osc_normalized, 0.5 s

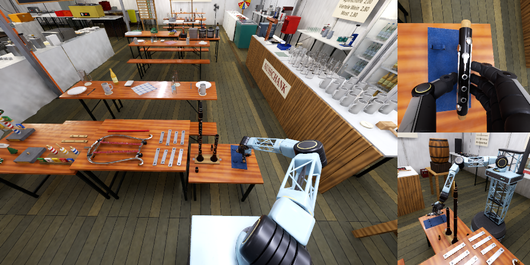R 844 -221 103, 34 -21 -92, -16 -97 16, 20, tips 0 -22 175, 30 21 178, 0 21 178, -30 20 178. Base. Camera 21 204 1212, 70 1 -71, 1 -100 0

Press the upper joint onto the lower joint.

[-0.078, 0.258, 0.631, -0.409, -0.529, -0.205, 0.93, 0.000, 0.000, 0.000, 0.000, 0.000, 0.000, 0.000, 0.000, 0.000, 0.000, 0.000, 0.000, 0.000, 0.000, 0.000]
